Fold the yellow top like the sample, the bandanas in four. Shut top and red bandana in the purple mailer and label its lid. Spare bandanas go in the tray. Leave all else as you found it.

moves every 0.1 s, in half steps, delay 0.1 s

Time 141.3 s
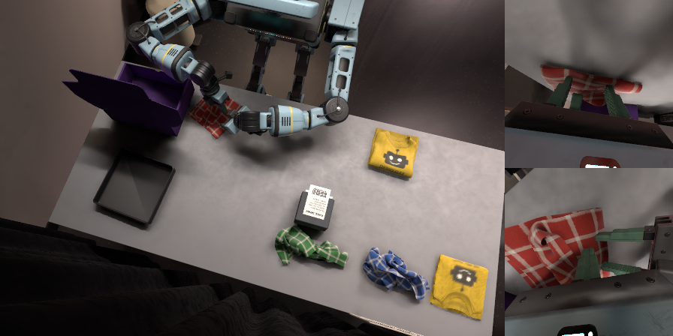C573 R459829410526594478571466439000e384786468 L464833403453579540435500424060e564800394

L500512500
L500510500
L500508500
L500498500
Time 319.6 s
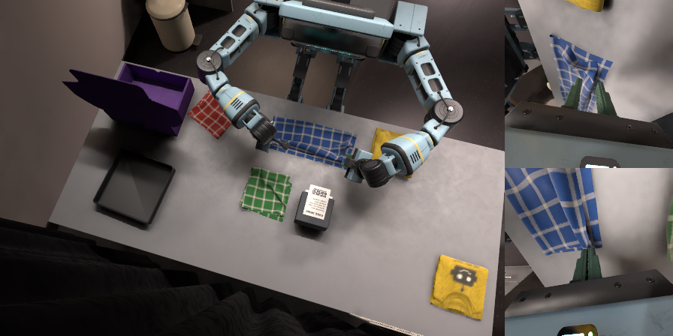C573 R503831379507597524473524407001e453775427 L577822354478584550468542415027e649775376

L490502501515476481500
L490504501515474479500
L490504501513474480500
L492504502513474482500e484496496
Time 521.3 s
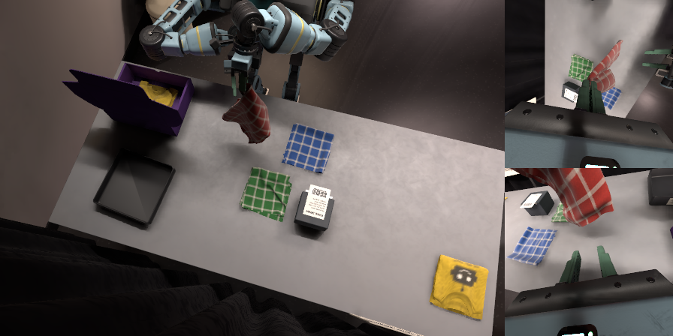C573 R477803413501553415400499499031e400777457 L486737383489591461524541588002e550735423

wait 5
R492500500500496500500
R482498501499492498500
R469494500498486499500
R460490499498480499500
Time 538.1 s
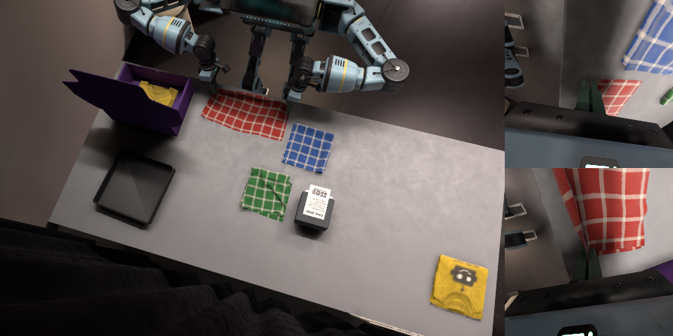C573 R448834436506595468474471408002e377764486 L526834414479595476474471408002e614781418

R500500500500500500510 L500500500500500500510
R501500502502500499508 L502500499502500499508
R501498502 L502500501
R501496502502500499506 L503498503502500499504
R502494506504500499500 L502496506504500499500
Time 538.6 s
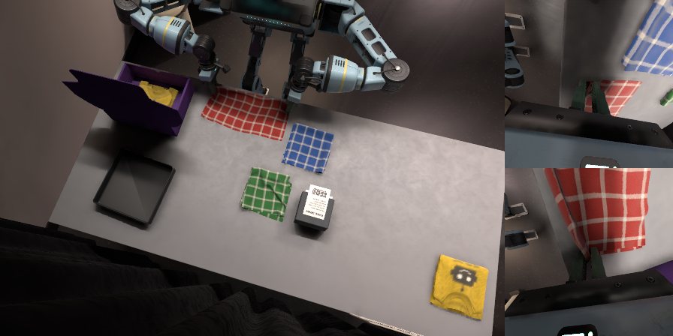C573 R448834436506595469474471408010e377764486 L526834414479595477474472408012e614781418

R502494508506500498510 L502494508506500498509
R503492512508500498500 L503492512508500498500
R504488513510500497504 L504488513510500497506e500484500
R503486510512500497500 L503486510512500497500
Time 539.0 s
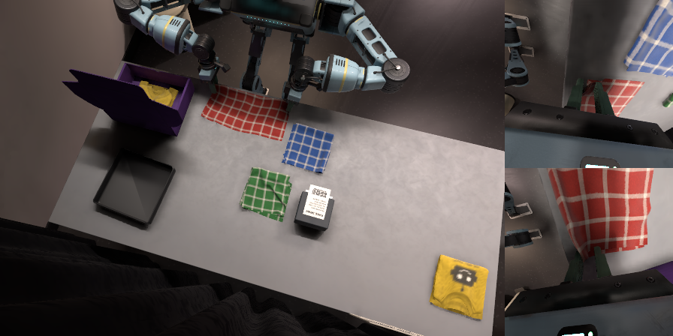C573 R448832438507596473474475407021e377764486 L527833416480596481474476407021e614780418

R502486506512500497504 L502486506512500497504
R501484502512500497500 L501484504512500497500
R500480500510500497503 L501478502510500497503
R499480502510500497500 L501478502510500497500
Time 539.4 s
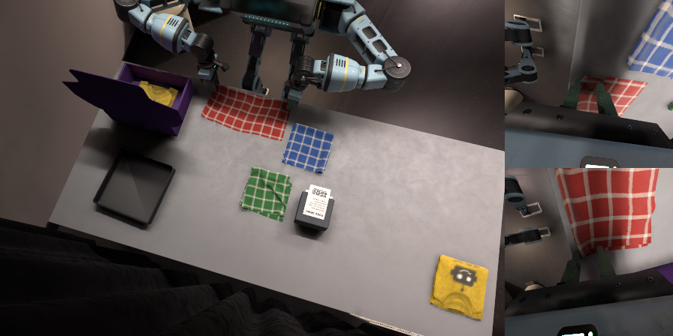C573 R449829439509598481473484405029e377762487 L527829418482598489474484405029e614777418

R499480502508500498500 L501480502510500497500
R500482500506500498500 L500484500
R501488498504500499500 L499488498503500497500
hold
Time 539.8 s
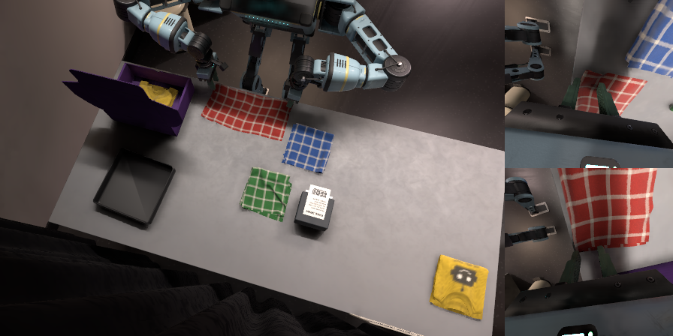C573 R449825440511598487473490404032e378760487 L527825418483598494473490404032e613775418

R500500500502500499503 L500498500502500499503
hold
hold
hold
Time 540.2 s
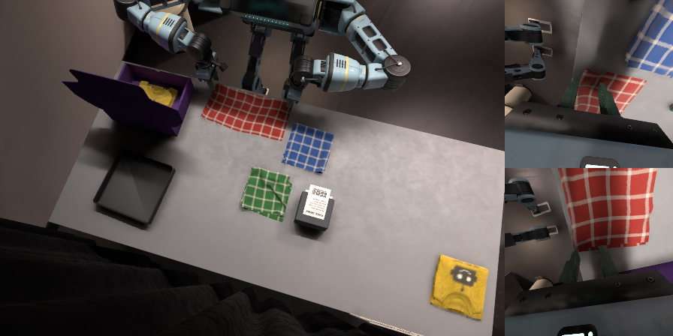C573 R449824440512599488473492404035e378760487 L527824418484599496473492404035e612775417

hold
R503496495501496502500 L498498501500496500500
R505490488501490502504 L494494500500490500504
R507486479501484502500 L490488501500486500500
R509482473502480501508e518486476 L488484501500480500506
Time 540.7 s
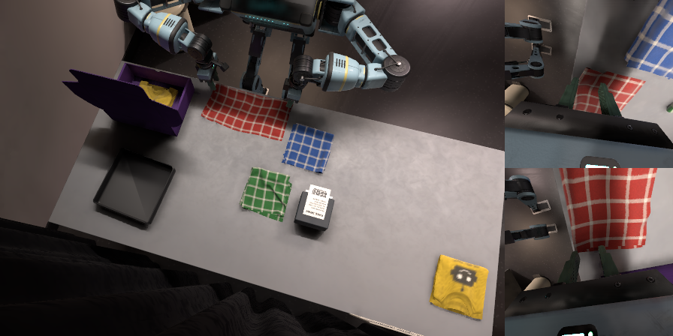C573 R450823438511599489478492403039e379759485 L527823418485599495478492403039e612774417

R514480467503474503500e524482468 L484480500501474502500
R517478464503470503505e529486463 L481480499501470502505
R518480462503468503500e531492460 L478482502501468502500
R518482462503468503504e529492463 L476484503500466500505
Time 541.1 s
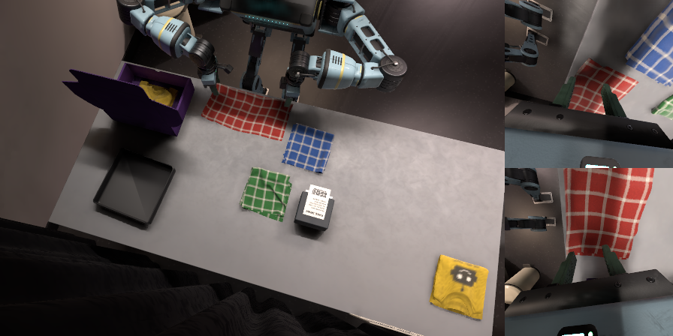C573 R453818431511599494498494400049e383756479 L523819418485599492498492400049e608772415

R520484461503466503500e533490462 L476486503502468499500
R521488463503466503506e533496462 L476488504502468501505
R521492465505468503500 L476492504501466502500
R522494467503468503504 L474494505501466502504
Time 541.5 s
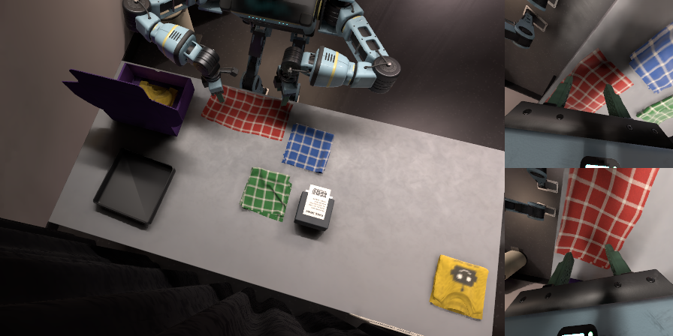C573 R457815423509600499523497403059e390755471 L518816419486599490523493403059e601769413

R524494468503466503500 L472496506501468502500
R525498470503466503504 L472498506501468502504
R526502472502468499500 L473502507501468502500e464484491
R526504474501468498504 L471504508501466502504e467490493
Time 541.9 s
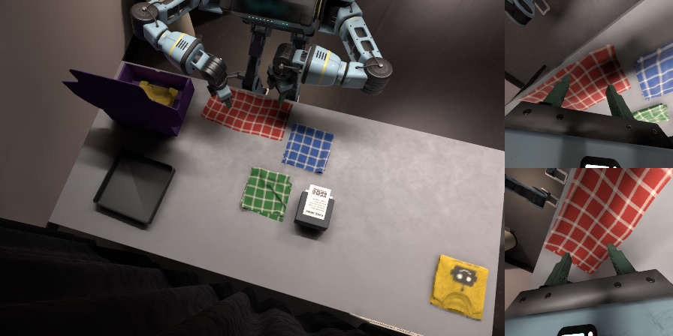C573 R462814416507600504547500412067e398756463 L512816420488598487546494411067e594767411

R526506474501468498500 L469506509499466504500e463494494
R528510474501466498504 L469508509499468504504
R528514474501466498500 L467510509499468504500
R529516476501468498504 L465514510499468504504
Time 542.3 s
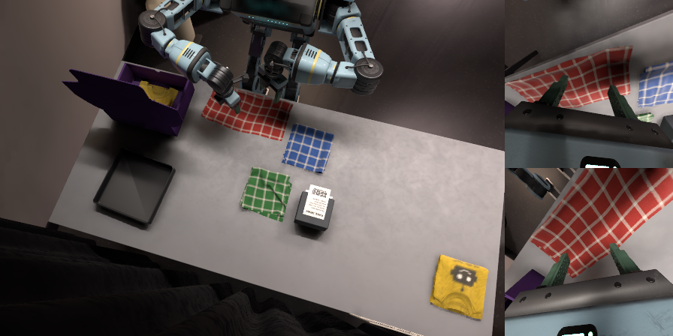C573 R468816410507599507567501426075e405758457 L505817422489598484567495426075e586765409

R529518476503468497500 L465518510499466504500
R529520477503466497503 L466518512501466504504
R530524479501468498500 L466520512501468504500
R528526480501470498503e538512479 L466522512499470504500
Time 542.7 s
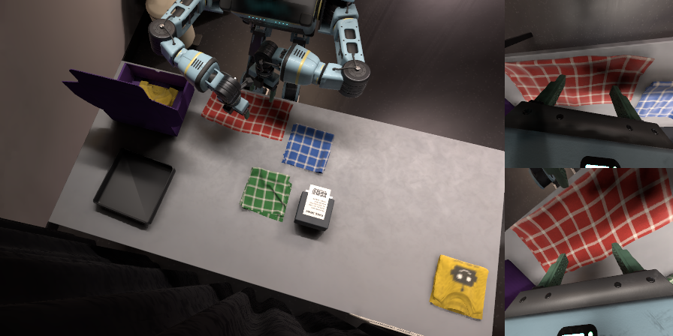C573 R475820405507599512584501445082e412763451 L498821424491598481583497445083e576767408

R524524483502472499500 L470522510499474504500
R523520485500476500500 L473518507499478502503
R518516491499482498500 L481514505501482502500
R511512495499488498500 L487510506501488502500
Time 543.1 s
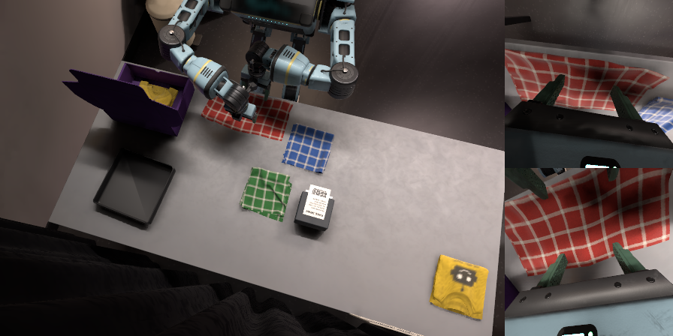C573 R480825402505599514593500463085e420765447 L491825426492597479592499462086e567769408

R505506496 L493506504501494502500
hold
R500500500
hold
R500502500 L500502500
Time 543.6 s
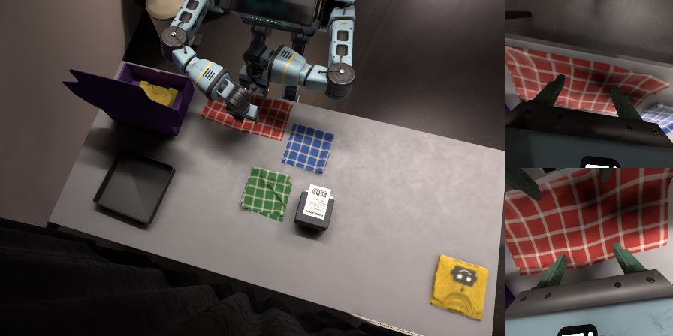C573 R481826401505599514594500466085e422767446 L490826426492597479594500466086e565770408

R498508501 L500510500
R497518503502500499500 L501518502
R495526504 L501524502
R495530504 L499528502
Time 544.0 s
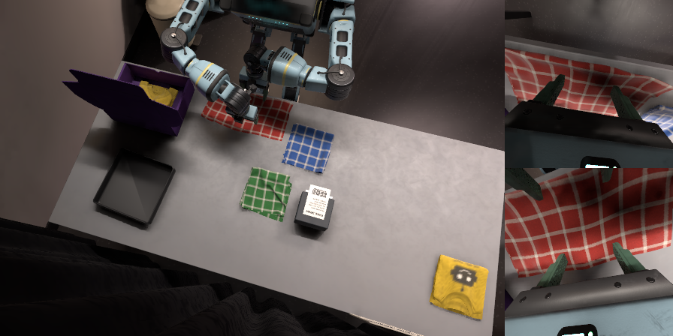C573 R480829402506599515594500466085e421768446 L490829426492597479594500466086e564771408

R495526504 L499528502e498510499
R496522501 L501522502
R498512501 L501512502
hold
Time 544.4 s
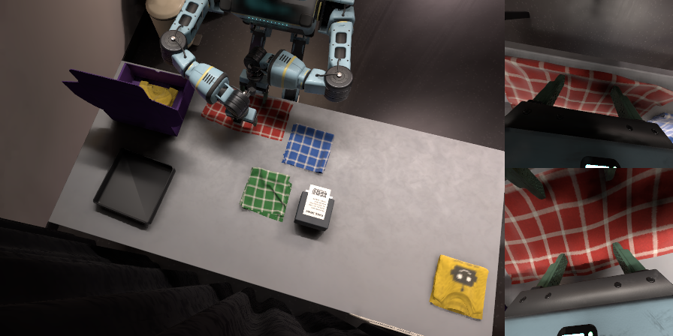C573 R479834402506599515594500466085e420771446 L490834427492597479594500466086e564774407

hold
hold
R500504500 L500502500
R501510502 L499508498
R501512502 L499514496
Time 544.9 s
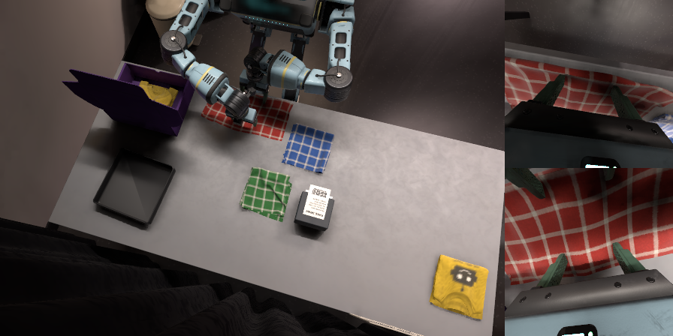C573 R479835402506599515594500466085e420772446 L490835427492597479594500466086e564774407

R501512502 L499514496
R501512502 L499512498
L499510498500500500500
R500508500502500499500 L500508500
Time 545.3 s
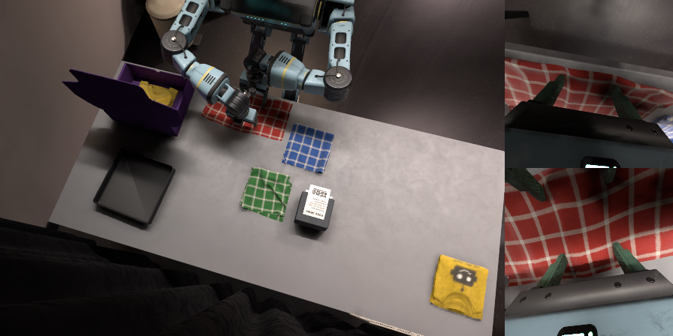C573 R479835402505599514594500466085e420772446 L490836426492597479594500466086e564775407

L500506500
hold
R500506500
R500506500500500500496 L500506500500500500495
hold
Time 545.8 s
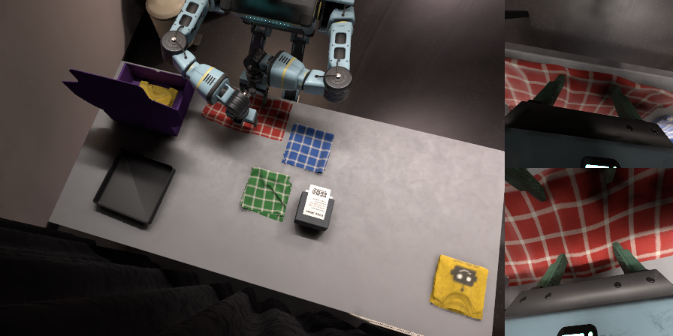C573 R479835402505599515594500466085e420772446 L490836426492597478594500466086e564775407

hold
hold
R498506501502500499495 L500508500500500500496
hold
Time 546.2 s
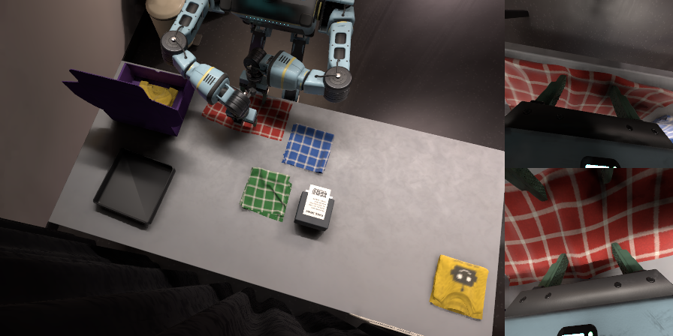C573 R480835402505599515594500466081e420772446 L490836426492597478594500466081e563775407

R500506500 L502506499
hold
R500506500500500500496 L500506500502500499495
hold
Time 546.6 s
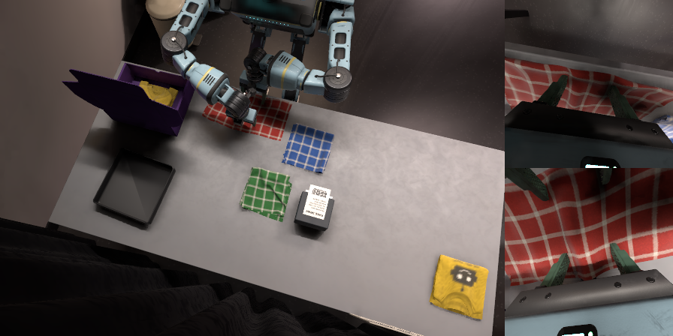C573 R479835402505599515594500466072e421772446 L490836426492597478594500466072e563775407

hold
hold
R500508500500500500495 L500508500500500500496
hold
R498506501 L502506499
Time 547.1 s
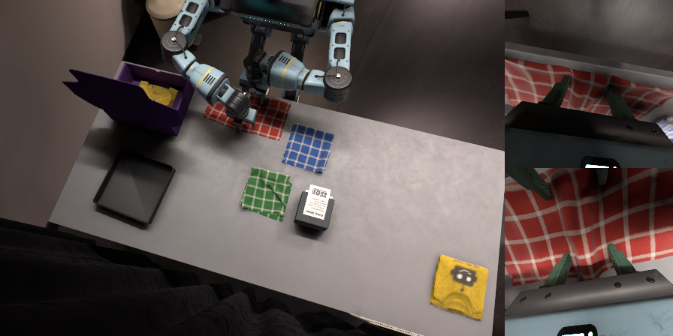C573 R480835402505599515594500466067e420772446 L490836426492597478594500466068e563775407

hold
R500506500502500499496 L500506500500500500495
hold
L500508500
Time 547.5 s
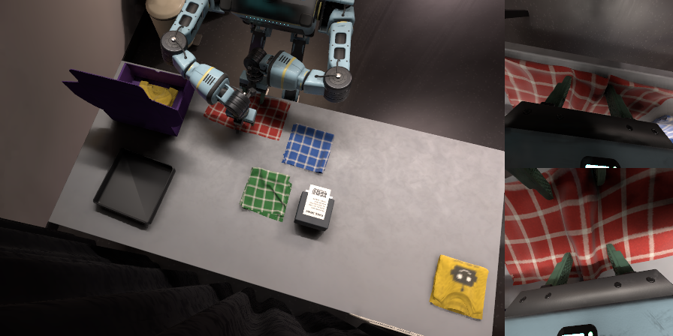C573 R479835402505599515594500466063e420772446 L490836426492597478594500466063e563775407

hold
R500506500500500500495 L500506500502500499496
hold
R500508500
hold
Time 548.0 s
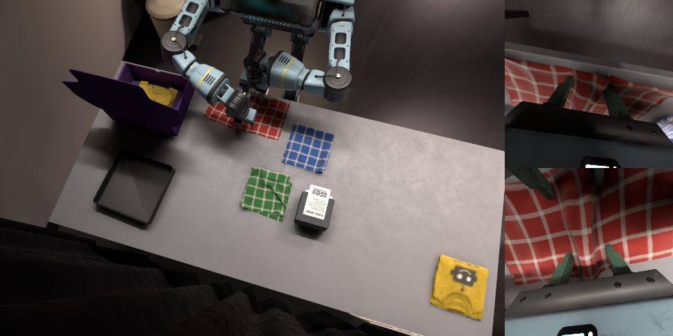C573 R480835402505599515594500465059e420772446 L490836426492597478594500466059e563775407

R500506500500500500496 L502508499500500500495
hold
hold
L500506500
R500506500502498499495 L500506500500500500496
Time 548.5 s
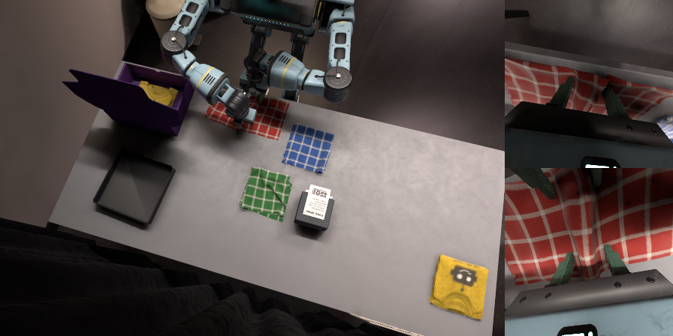C573 R480835402505599515594500465055e420772446 L490836426492597478594500466054e564775407

hold
R500508500500500500500
hold
R498506501500500500496 L502508499502500499495
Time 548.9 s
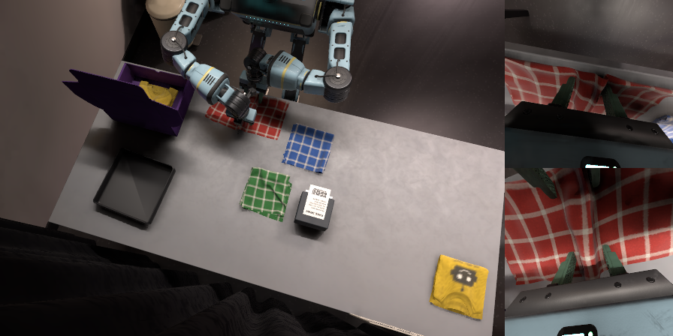C573 R480835402505599515594500466050e420772446 L490836426492597478594500466051e563775407

hold
hold
L500506500
R500508500502500499495 L500506500500500500496
hold
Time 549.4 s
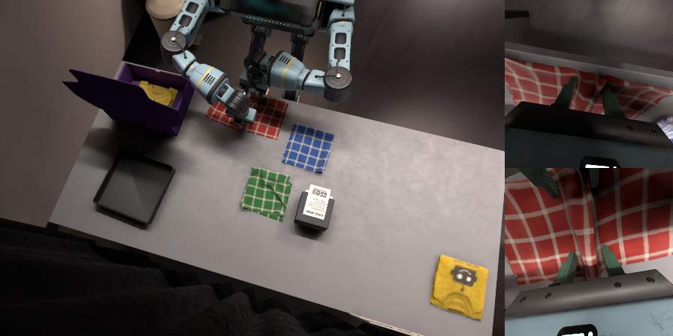C573 R479835402505599515594500466046e420772446 L490836426492597478594500466046e564775407

R500506500
hold
R500506500500500500496 L502508499502500499495
hold
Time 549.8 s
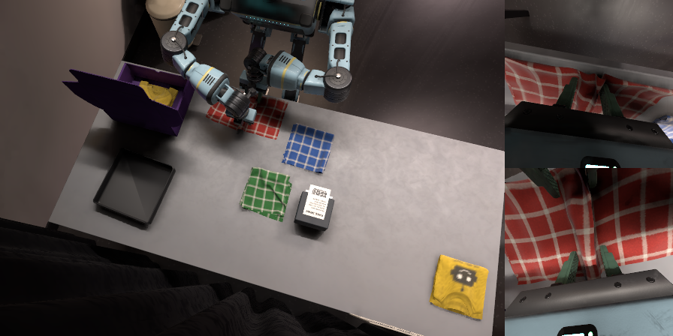C573 R479835402505599515594500466037e420772446 L490836426492597478594500466037e564775407

L500506500
hold
R500508500500500500495 L500506500500502500495
hold
R500506500 L502508499500500500500
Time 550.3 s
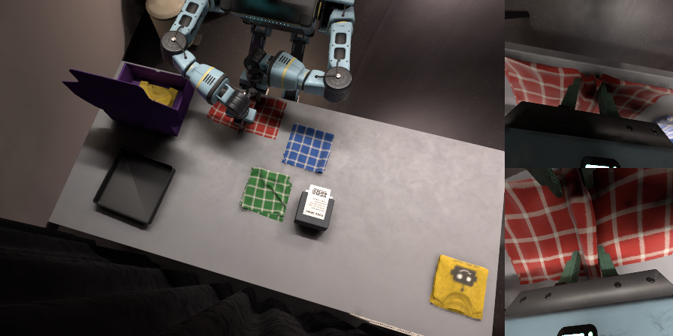C573 R480835402505599515594500465032e420772446 L490836426492597479594500465032e564775407

hold
R500506500500498500495 L500508500500500500496
L500506500
R500506500502500499500
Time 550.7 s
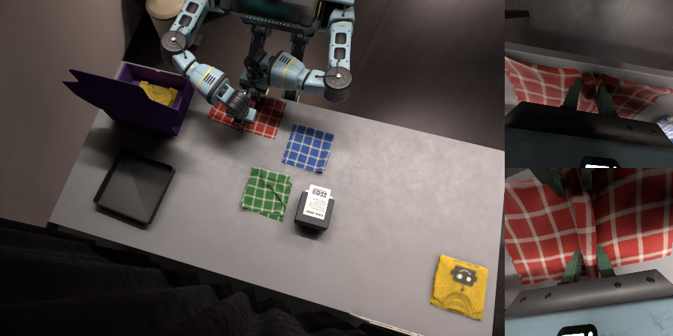C573 R480835402505599515594500466028e420772446 L490836426492597478594500465029e564775407

hold
R500506500500500500496 L500508500502500499495
hold
L502506499
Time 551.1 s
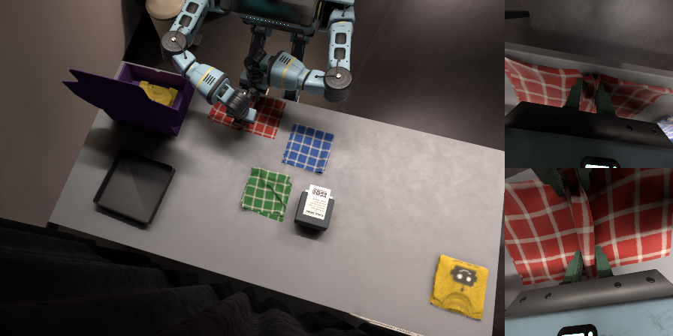C573 R480835402505599515594500466024e420772446 L490836426492597478594500465024e564775407

hold
R498508501502500499495 L500506500500500500495
L500508500
R499506498
hold
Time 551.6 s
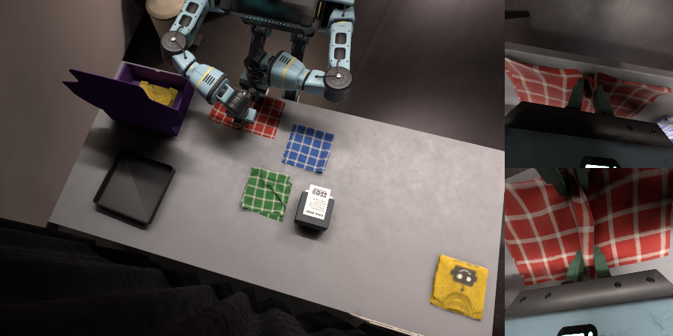C573 R480835403506599515594500466019e420772446 L490836426492597478594500465020e564775407

R500506500500500500496 L502506499501500498495
hold
L500506500500500500500
hold
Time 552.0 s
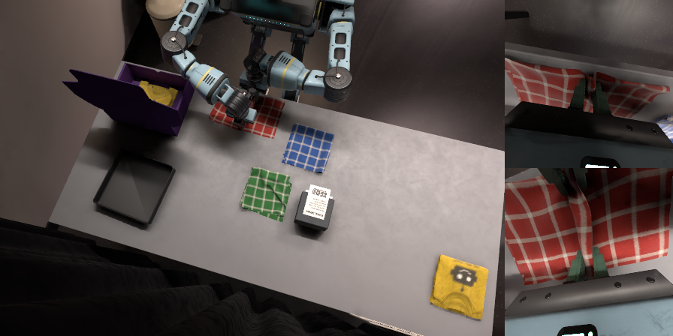C573 R480835402506599515594500465015e420772446 L490836426492597479594500465015e564775407

R498508501500500500495 L502508499500500500495
hold
hold
R499506498 L500506500
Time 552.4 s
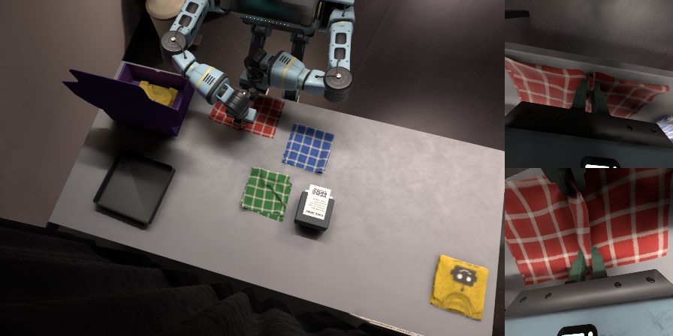C573 R480835402506599515594500465012e420772446 L490836426492597478594500465011e564775407

R500506500500500500494 L500506500502500499495
R498506501500500500494 L500508500502500499495
hold
R498508501 L500506500
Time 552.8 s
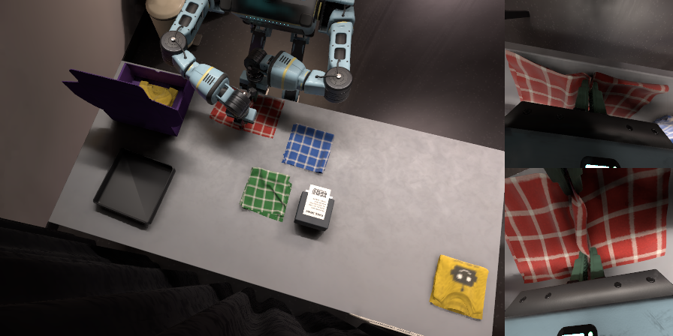C573 R480835402506599514594499465007e420772446 L490836426492597479594500465004e564775407

hold
hold
R498506499
L500508500
hold
R498508501
L500506500
hold
R498506499
L500508500
hold
hold
R498508501 L500506500
hold
hold
R498506499
L500508500
hold
hold
R498508501 L500506500
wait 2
R498506499
L500508500
hold
R498508501
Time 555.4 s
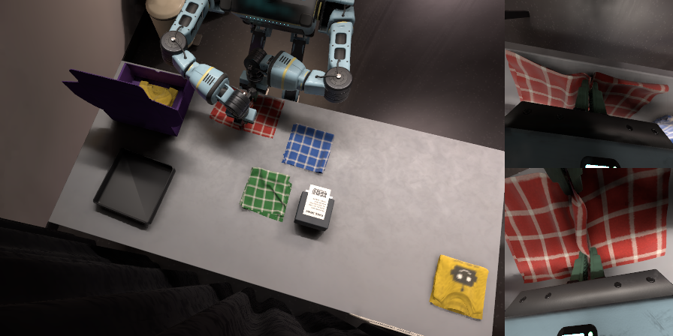C573 R480835402506599515594500465007e420773446 L490836426492597478594500465004e564775407

L500506500
hold
R498506499
L500508500
hold
hold
R498508501 L500506500
hold
hold
R498506499
L500508500
hold
hold
R498508501 L500506500
hold
hold
R498506499
L500508500
hold
hold
R498508501 L500506500
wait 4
R498506499
R498500499 L501500502
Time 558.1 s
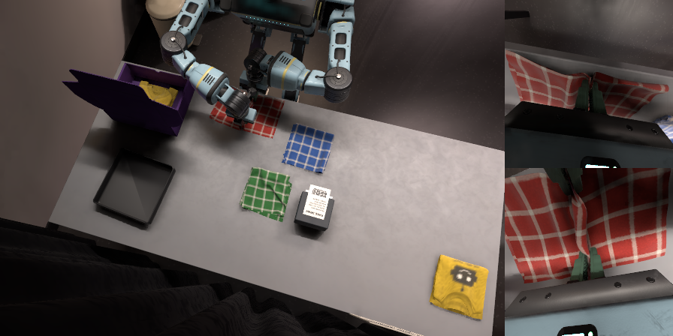C573 R480835402506599514594500465007e420773446 L490836426492597479594500465004e564776407

R498492499 L501492502
R498478499 L501480502
R499466498 L502468499
R499460498 L502460499
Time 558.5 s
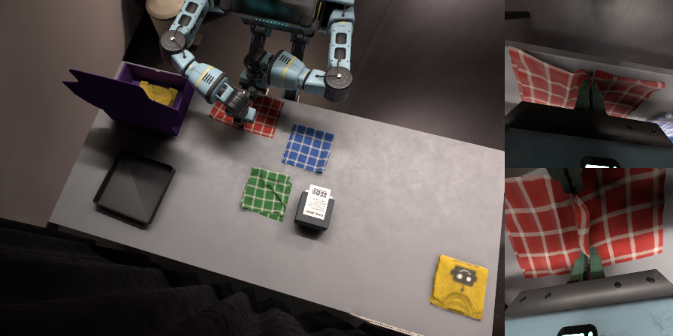C573 R479832402506599515594500465007e420772446 L490833426492597479594500465003e564775407

R499456498 L500454500
R499452496 L499452498e501466504
R499450496 L499452496499502498500
R499450498500504500500 L499452498500506500500
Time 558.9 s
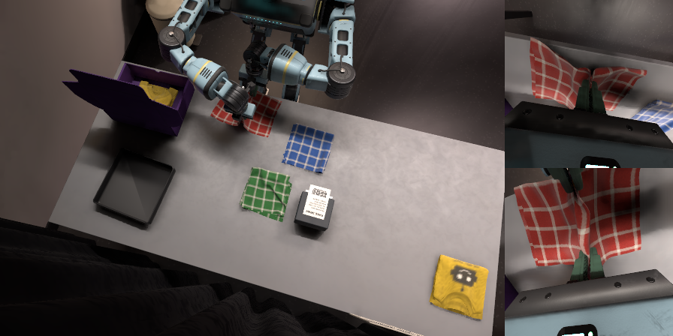C573 R479823402506599515594500465007e420767447 L490823426492597479594500465003e565769408

R498454499501508502500 L501454498500508500500
R495452495501508502500 L503452495500508500500
R496452495500508500500 L502452493500508500500
R495454495500510500500 L502454493500508500500
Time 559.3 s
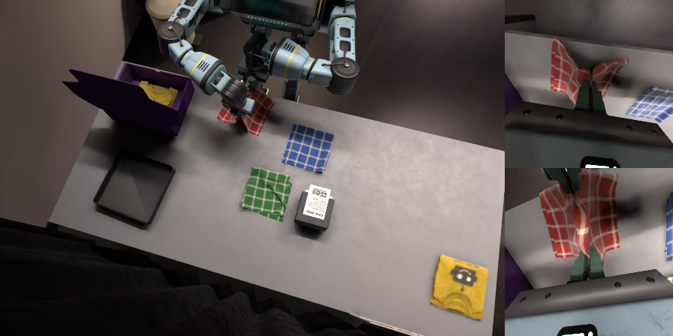C573 R479812401506599515592500461007e421762447 L490812425491597479592500460003e566763408

R493454496500510500500e504470505 L502454493500508500500
R495458495500508500500 L502458493500508500500
R495464497500506500500 L502464493500506500500
R495474497 L502474493499506498500
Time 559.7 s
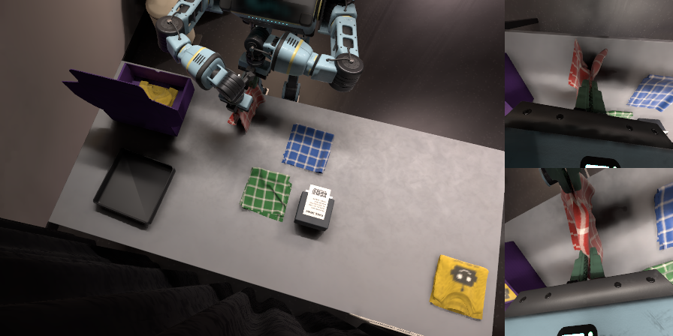C573 R478803401507599514589500455007e421756449 L490803424489597479589500455003e568759409

R497482497500502500500 L501482496
R499492498500502500500
R500498500 L500498500
hold
